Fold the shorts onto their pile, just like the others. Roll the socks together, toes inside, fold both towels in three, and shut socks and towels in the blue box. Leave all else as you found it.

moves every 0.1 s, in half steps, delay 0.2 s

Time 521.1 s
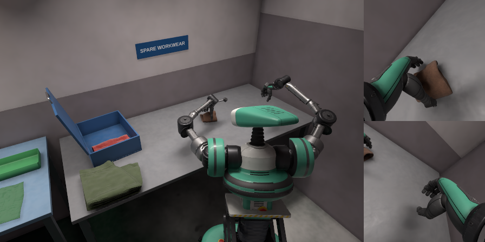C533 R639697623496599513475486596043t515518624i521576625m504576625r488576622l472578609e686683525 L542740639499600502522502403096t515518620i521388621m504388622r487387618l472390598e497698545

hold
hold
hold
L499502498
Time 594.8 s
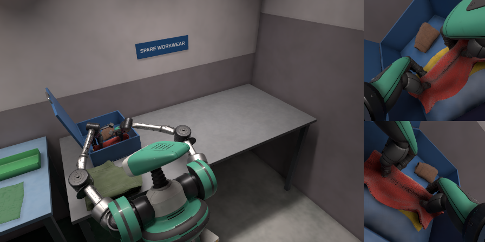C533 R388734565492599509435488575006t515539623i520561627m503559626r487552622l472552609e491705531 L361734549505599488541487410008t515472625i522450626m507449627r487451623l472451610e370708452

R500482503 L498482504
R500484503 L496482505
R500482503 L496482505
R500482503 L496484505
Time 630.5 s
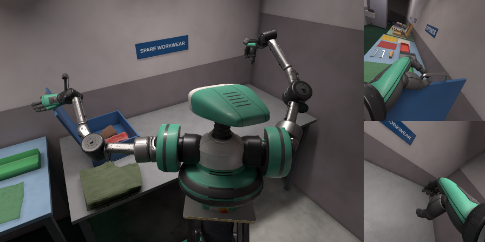C533 R592614586499597526481475595052t515513624i521580625m504581625r487581622l473583609e619620484 L316641533448550570584514553034t521461625i521446625m504380623r486382618l469390598e403652444

L521492512498500504500
L526492516498500504500
L529492516496500505500i500502499
L530492518496500505500
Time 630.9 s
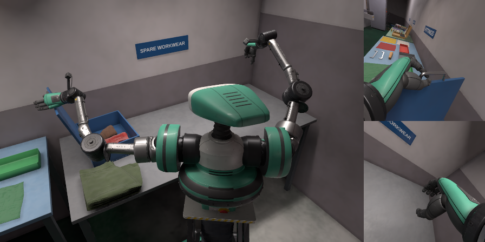C533 R592614586499597526481474595052t515513624i521580625m504581625r487581622l473583609e619620484 L320640535447549569584517552034t521461625i521445626m504380623r486382618l469390598e403652444

L530492518498500504500i500503499
L530494518498500504500
L529494516498500504500
L530494518496500505500i500500501
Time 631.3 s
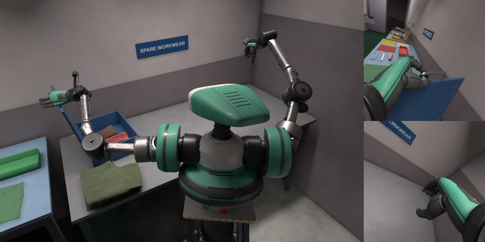C533 R592614586499597526481475595052t515513624i521580625m504581625r487581622l473583609e619620484 L327638539445549568583521552033t521461625i521447625m504380623r486382618l469390598e403651445

L530496518496500505500i500499501
L531496520i500498501
L527498517498500504500i500499500
L527498517498500504500i500497500
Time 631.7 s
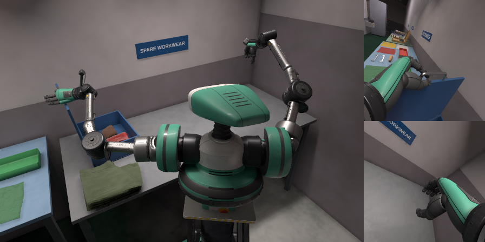C533 R592614586499597526481475595052t515513624i521580625m504581625r487581622l473583609e619620484 L333638543444549567582524551034t521461625i521445626m504380623r486382618l469390598e403651447

L529500516496500505500i501496500
L530498518496500505500i501497500
L530500518496500505500i500502499
L530500518498500504500i499507498
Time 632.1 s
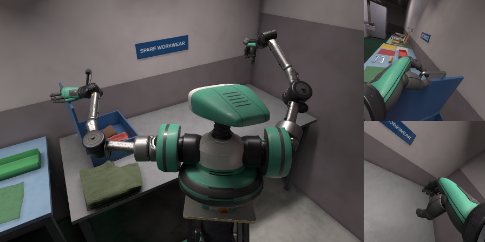C533 R592614586499597526481475595052t515513624i521580625m504581625r487581622l473583609e619620484 L337638546442548566581528551036t521461625i522441626m504380623r486382618l469390598e403651449

L529502516498500504500i499506499
L528502519498500504500i500502500
L527504517496500505500
L530504518i500499500
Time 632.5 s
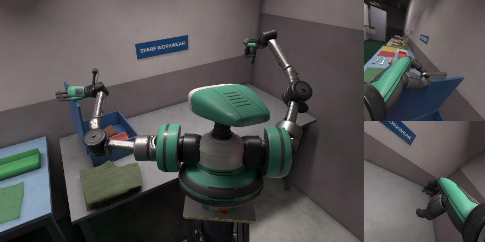C533 R592614586499597526481475595052t515513624i521580625m504581625r487581622l473583609e619620484 L343638550441547565580531550033t521461625i521447625m504380623r486382618l469390598e404650451

L529504516498500504500
L526504516498500504500t500499499
L522504514498500504500t499497498
L517504510498500504500t498498498
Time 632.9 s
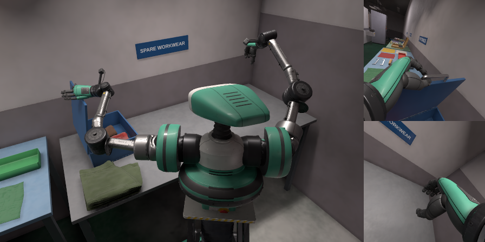C533 R592614586499597526481475595052t515513624i521580625m504581625r487581622l473583609e619620484 L350639554439547564579535550033t521461624i521446625m504380623r486382618l469390598e404650453

L513502508t497498498
L508502504t497496498
Lt498493497
Lt498490496
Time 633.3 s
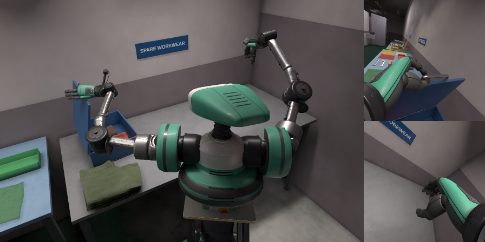C533 R592614586499597526481475595052t515513624i521580625m504581625r487581622l473583609e619620484 L352640555438546564579537549032t519459622i521446625m504380623r486382618l469390598e404650455

Lt499489495
Lt499489495i500501500
hold
L502498499t500494498
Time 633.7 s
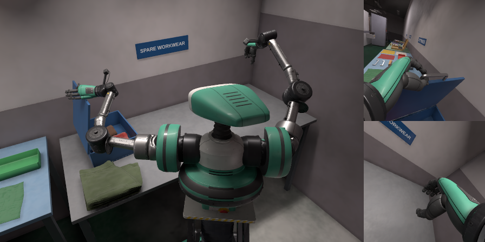C533 R592614586499597526481475595052t515513624i521580625m504581625r487581622l473583609e619620484 L352640555438546564579537549026t517453620i521443626m504380623r486382618l469390598e404650455

L507498503498500501500t500498500
L512500506t499502502
L520504510498502504500t502506504
L525506514498502504500t504507503
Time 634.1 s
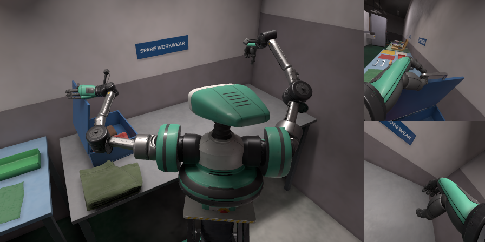C533 R592614586499597526481474595052t515513624i521580625m504581625r487581622l473583609e619620484 L353640556438547563579537549027t516453621i521443626m504380623r486382618l469390598e405650456

L529510516496500505500t504507502
L530510518496500505500t502505501
L531512520496500505500t500500499
L531512520498500504500t499497498
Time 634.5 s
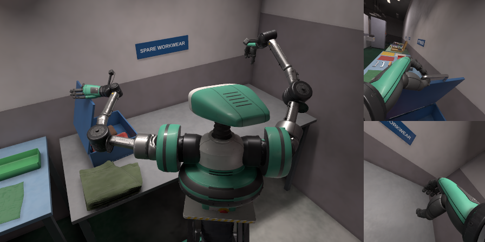C533 R592614586499597526481475595052t515513624i521580625m504581625r487581622l473583609e619620484 L358642559437546563578541548034t520462624i521446625m504380623r486382618l469390598e405650458

L531514520496500505500t499494498
L532514517497500507500t499491496
L530516515497500507500t499488495
L530516518498500504500t499487495
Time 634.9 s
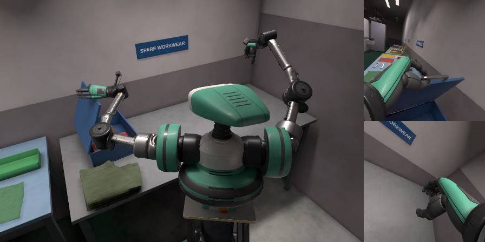C533 R592614586499597526481475595052t515513624i521580625m504581625r487581622l473583609e619620484 L365645563435545562576545547031t519458622i521445626m504380623r486382618l469390598e406650462

L529518516498500504500t499488495
L529518516496500505500t499491497
L529518516496500505500t499496499e506494518
L529518516496500505500t499500500
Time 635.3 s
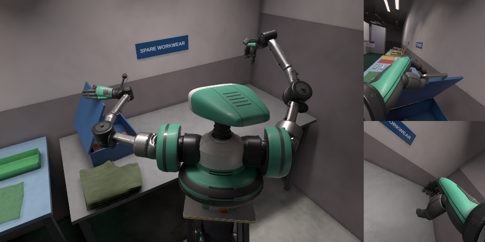C533 R592614586499597526481475595052t515513624i521580625m504581625r487581622l473583609e619620484 L371649567433543560574549546025t517451620i521442626m504380623r486382618l469390598e408651466

L528518515496500505500t499504501
L528522515496500505500t499506502
L528522515496500505500t499506501
L526524516498500504500
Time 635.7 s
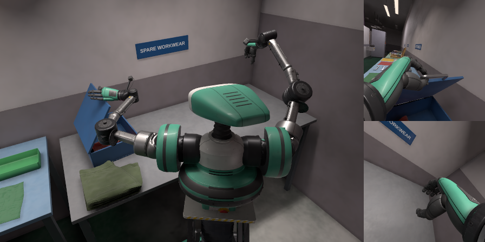C533 R592614586499597526481475595052t515513624i521580625m504581625r487581622l473583609e619620484 L377653571431542559572553545031t516458622i521445626m504380623r486382618l469390598e409650470

L526524516498502504500t500499500
L525524514496502505500t501492498
L524524513496500505500t502486496
L524524513496500505500t503484495
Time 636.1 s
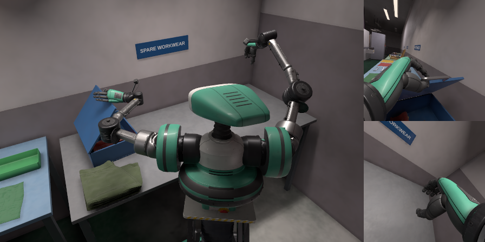C533 R592614586499597526481475595052t515513624i521580625m504581625r487581622l473583609e619620484 L382658574430541559570557543031t516458622i521446625m504380623r486382618l469390598e411651474

L525526514496500505500t503485495
L525526514496500505500
L524526513496500505500t502494497
L523526511499500506500t501502499
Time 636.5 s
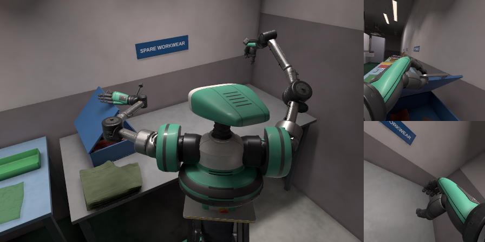C533 R592614586499597526481475595052t515513624i521580625m504581625r487581622l473583609e619620484 L387664577429540557568560542025t517450621i521442627m504380623r486382618l469390598e414653479

L523528511499500506500t501508501
L523530511496500505500t501511501
L523528511496500505500
L520528510496502505500t502501499
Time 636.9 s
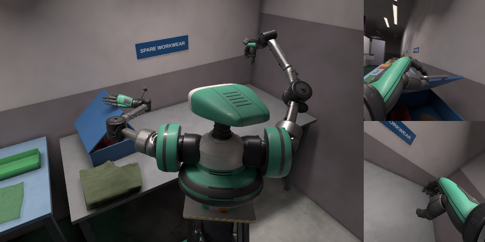C533 R592614586499597526481475595052t515513624i521580625m504581625r487581622l473583609e619620484 L391670580427538556565564541035t517462622i521445625m504380623r486382618l469390598e417655483

L520530510498502504500t502490498
L520530510496500505500t502486497e517504520
L519532509496500505500
L517530507496500505500t501493498
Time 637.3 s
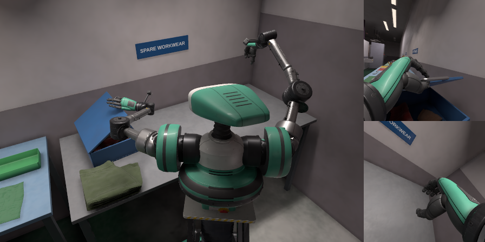C533 R592614586499597526481475595052t515513624i521580625m504581625r487581622l473583609e619620484 L394676582426537556563567539031t518458621i521446625m504380623r486382618l469390598e420657487

L515530507
L513524505498500504500
L511520505
L508516501498500501500
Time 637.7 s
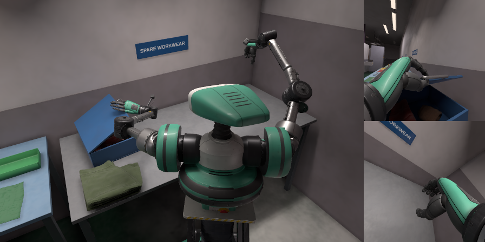C533 R592614586499597526481475595052t515513624i521580625m504581625r487581622l473583609e619620484 L397682584425536555561570538029t518456621i521444626m504380623r486382618l469390598e423659490

L506506501
L502500499500500500500
hold
hold
